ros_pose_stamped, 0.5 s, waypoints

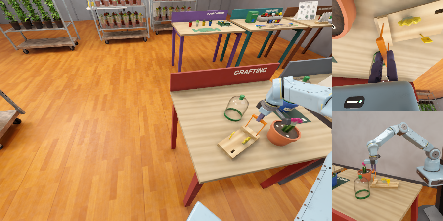R 652 156 154, 0 0 -100, -95 32 0, 11. Base. Camera 3 236 680, 54 44 -72, 63 -77 0
pose: {position: {x: 0.6522, y: 0.1560, z: 0.1540}, orientation: {x: -0.584, y: 0.811, z: 0.001, w: 0.003}}
gripper: {position: 0.0111}
base: {forward: 0.0000, left: 0.0000, turn_left: 0.000}

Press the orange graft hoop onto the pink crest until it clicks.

pose: {position: {x: 0.6520, y: 0.1561, z: 0.2181}, orientation: {x: -0.585, y: 0.811, z: 0.000, w: -0.001}}
gripper: {position: 0.0000}
base: {forward: -0.0002, left: 0.0002, turn_left: 0.000}
